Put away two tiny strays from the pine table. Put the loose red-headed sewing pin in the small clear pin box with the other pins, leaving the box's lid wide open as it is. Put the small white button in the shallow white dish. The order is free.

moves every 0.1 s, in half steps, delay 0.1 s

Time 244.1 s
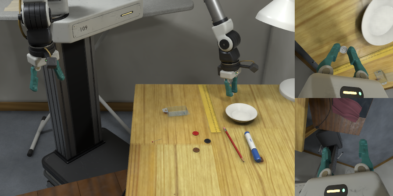C532 R426639499500600500428500431072e417532555 L574691568513599489436500423019e528579604

L501482493499500498500
L502468478496500497500
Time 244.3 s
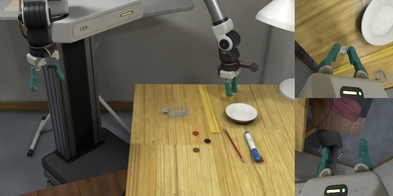C532 R426639499500600500428500431072e416532555 L574691568513598489436500423019e528579604

L505458454495500496500
L509460430495500494500
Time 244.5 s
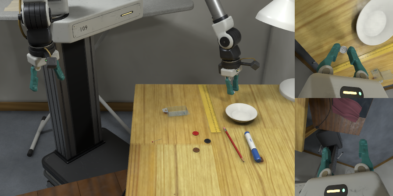C532 R426639499500600500428500431072e417532555 L574687565515598488436500423019e527577604

L513476412495500494500
L514496407495500494500
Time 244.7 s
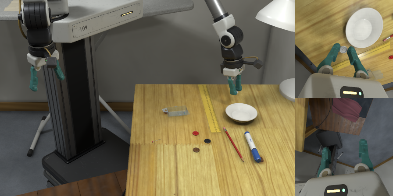C532 R426639499500600500428500431072e417532555 L576683556517598486436500423019e525577601

L511522417494502492500
L508540437493502490500
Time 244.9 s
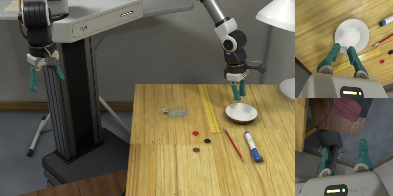C532 R426639499500600500428500431072e417532555 L577684546518597485436500423019e524582598

L505546466
L502542487495500496500
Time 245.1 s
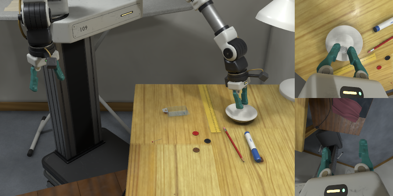C532 R426639499500600500428500431072e417532555 L578689540521596483435500424018e522591596

L500534500
L499526503
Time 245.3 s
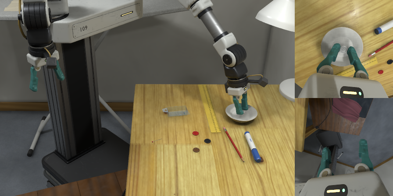C532 R426639499500600500428500431072e416532555 L578693539522596482436500424018e522597595

hold
L499504503
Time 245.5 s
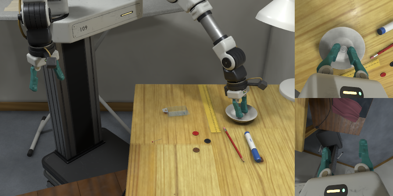C532 R426639499500600500428500431072e416532555 L578695540522596482436500424019e522600596

hold
L499498503
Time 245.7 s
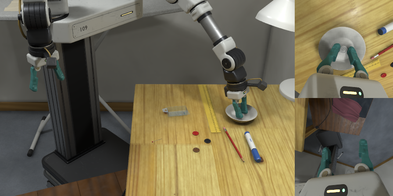C532 R426639499500600500428500431072e416532555 L578696539522596481436500424019e522600596

hold
L499498503500500500511
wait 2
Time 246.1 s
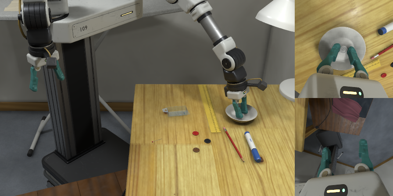C532 R426639499500600500428500431072e416532555 L578696540522596481436500424019e522601596

hold
hold
